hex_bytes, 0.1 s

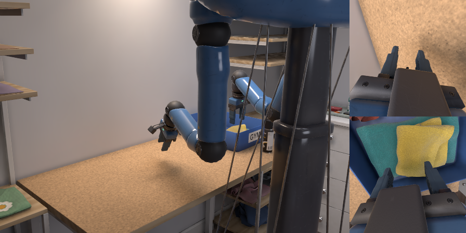R 327 483 1782, 4 99 17, 74 -14 66, 67. L -44 530 1514, -23 83 51, 33 56 -76, 39. Base. Camera 615, 0 26 97, 100 -1 0

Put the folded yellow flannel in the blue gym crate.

7F481C8158117F680F496800800800800800800971800800800
